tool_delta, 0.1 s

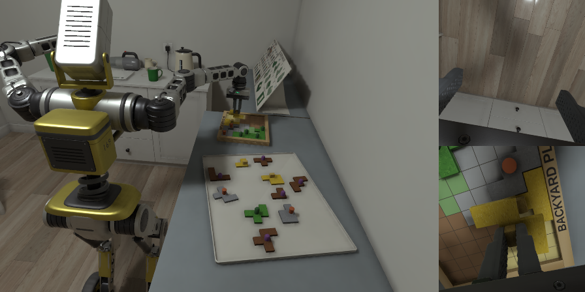R 114 560 1212, 1 100 -1, -98 1 21, 12. L -606 450 1222, 0 100 0, -100 0 9, 110. Base. Camera 644, 2 54 84, 100 -4 0

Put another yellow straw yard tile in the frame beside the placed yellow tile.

R472517503499500493489 L500500500 B500500500
